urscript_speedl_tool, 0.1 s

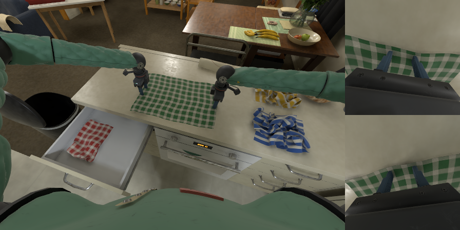R 254 652 541, 0 100 0, -25 0 -97, 53. L -185 653 648, 0 100 0, 29 0 96, 53. Base. Head 0 55. Camera 1580, 0 82 57, 100 0 0

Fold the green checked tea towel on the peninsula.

speedl(in_tool([0.004, -0.001, 0.012, 0.00, 0.00, 0.00]), a=5) # right
rq_move(132) # right
speedl(in_tool([-0.001, 0.001, 0.012, 0.00, 0.00, 0.00]), a=5) # left
rq_move(132) # left
set_base([0.000, 0.000, 0.00])
set_head([0.00, 0.00])
